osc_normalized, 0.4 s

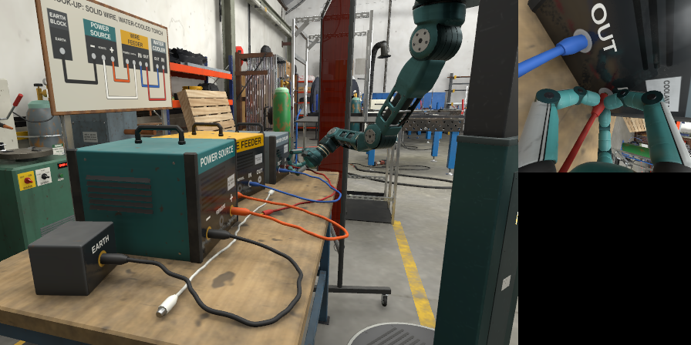R 662 62 54, 78 49 -39, 61 -51 60, 11, tips 0 -17 136, 7 4 134, -15 9 136. Base. Camera -474 959 344, 82 -53 -22, -55 -84 -1

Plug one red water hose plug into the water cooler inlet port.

[-0.016, -0.016, -0.035, 0.026, -0.034, 0.000, 0.73, 0.000, -0.019, 0.001, 0.019, 0.013, 0.000, -0.021, 0.009, 0.000, 0.000, 0.000, 0.000]
